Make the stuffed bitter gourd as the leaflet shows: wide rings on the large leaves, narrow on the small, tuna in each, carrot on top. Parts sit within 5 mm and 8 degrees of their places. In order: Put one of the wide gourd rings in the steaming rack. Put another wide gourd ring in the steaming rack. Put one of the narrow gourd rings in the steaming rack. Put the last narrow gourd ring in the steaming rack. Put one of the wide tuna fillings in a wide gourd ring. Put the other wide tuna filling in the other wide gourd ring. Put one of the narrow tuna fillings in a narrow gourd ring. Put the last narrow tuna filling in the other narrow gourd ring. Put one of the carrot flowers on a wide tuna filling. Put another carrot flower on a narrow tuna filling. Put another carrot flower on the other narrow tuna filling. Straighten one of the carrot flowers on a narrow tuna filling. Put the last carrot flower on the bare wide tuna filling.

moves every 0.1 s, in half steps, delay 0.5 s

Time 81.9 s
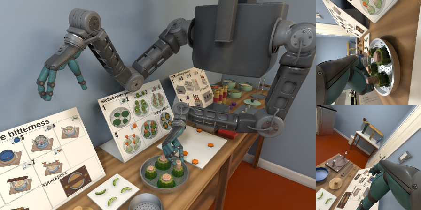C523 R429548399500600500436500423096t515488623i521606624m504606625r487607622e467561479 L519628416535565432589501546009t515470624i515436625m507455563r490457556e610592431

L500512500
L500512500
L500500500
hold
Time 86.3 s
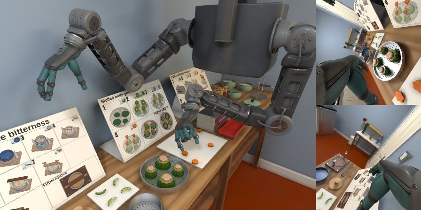C523 R429548399500600500436500423096t515488623i521606624m504606625r487607622e467561479 L533614425528587459575507566048t515497623i515412622m506456574r490460566e623593437

L503564496521480521500t500497500i501505499m500500498r500500499
L505560497519482519500t500499499i500501500m499500500r500501500
L505548497518484515500i500499500m500500501e519496493
L502528498511492510500m500500501r500500501e511498494
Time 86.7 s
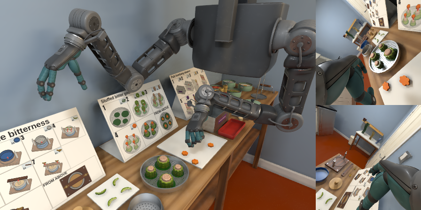C523 R429548399500600500436500423096t515488623i521606624m504606625r487607622e467561479 L540620429517596478563506578029t516484608i516424608m506456574r490460566e635591441

Le505500497
hold
L500500500500500500500
hold
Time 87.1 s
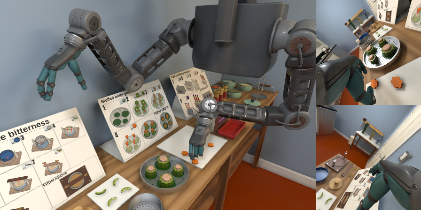C523 R429548399500600500436500423096t515488623i521606624m504606625r487607622e467561479 L540634429504600495550502587025t516482608i517427607m506456573r490460565e642589442

L500500500
hold
hold
L500502500
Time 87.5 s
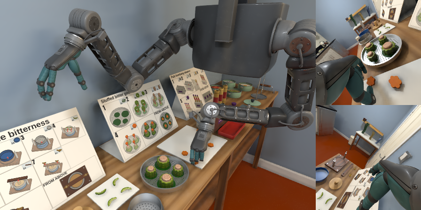C523 R429548399500600500436500423096t515488623i521606624m504606625r487607622e467561479 L540637429500600500546500589026t516482606i516425607m506456574r490460566e643589441

L500506500
L500510502
L500512502
L500512502
L500512500
L500512500
L500512500
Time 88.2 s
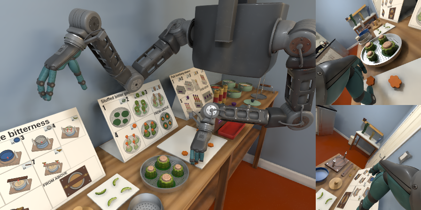C523 R429548399500600500436500423096t515488623i521606624m504606625r487607622e467561479 L540638429500600500546500589026t516482606i516425607m506456574r490460566e643589441

L500508500
L500504500
L500500500t501499500
hold
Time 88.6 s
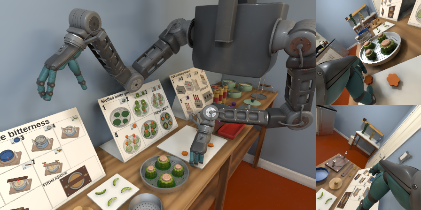C523 R429548399500600500436500423096t515488623i521606624m504606625r487607622e467561479 L540641429500600500546500589026t516482606i516425607m506456574r490460566e643589441

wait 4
Lt500496500i500505500
hold
hold
Lt500498500i500505500
hold
Lt500497500i500505500
